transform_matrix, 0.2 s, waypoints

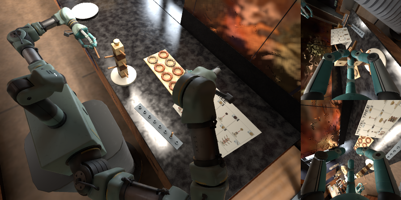R 520 -165 1428, 68 37 -64, -73 23 -64, 33, tips 0 -25 146, 21 12 147, -21 13 147. L 299 459 1198, 23 -90 -36, -83 1 -56, 5, tips 0 9 145, 9 -6 146, -10 -6 145. Base. Camera 174 -362 1888, 27 42 -87, 84 -54 1
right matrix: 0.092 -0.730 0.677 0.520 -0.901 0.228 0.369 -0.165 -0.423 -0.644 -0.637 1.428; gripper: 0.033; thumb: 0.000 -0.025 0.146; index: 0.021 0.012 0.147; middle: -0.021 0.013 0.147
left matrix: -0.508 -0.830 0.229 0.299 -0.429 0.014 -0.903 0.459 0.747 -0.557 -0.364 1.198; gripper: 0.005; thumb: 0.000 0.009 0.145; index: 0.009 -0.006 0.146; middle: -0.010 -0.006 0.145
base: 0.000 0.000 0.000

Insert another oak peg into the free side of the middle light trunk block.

right matrix: 0.092 -0.730 0.677 0.520 -0.901 0.228 0.368 -0.165 -0.424 -0.644 -0.637 1.428; middle: -0.022 0.012 0.146
left matrix: -0.390 -0.881 0.268 0.309 -0.383 -0.109 -0.917 0.516 0.837 -0.461 -0.295 1.185; gripper: 0.000; thumb: -0.001 0.002 0.141; index: -0.003 0.000 0.138; middle: 0.002 -0.001 0.139
